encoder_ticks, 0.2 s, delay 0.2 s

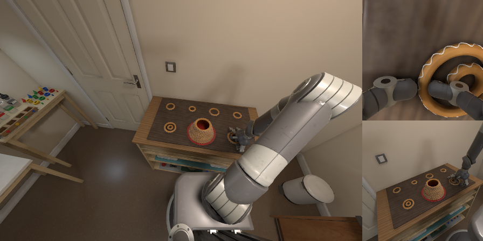R joints 48 43 11 121 -14 12 -34, 444 -274 18, 15 0 -99, 99 1 15, 13, tips 0 -19 157, 30 125 157, 0 17 160, -30 122 159. Torso joints 861. Base. Camera 14 157 872, 61 0 -79, 0 -100 0
2599,2535,2173,3427,1890,2183,1665,13,0,-19,157,30,125,157,0,17,160,-30,122,159,861,0,0,2048

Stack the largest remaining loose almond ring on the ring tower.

2597,2537,2172,3423,1890,2184,1666,9,0,-19,157,30,125,157,0,13,159,-30,125,157,860,0,0,2048
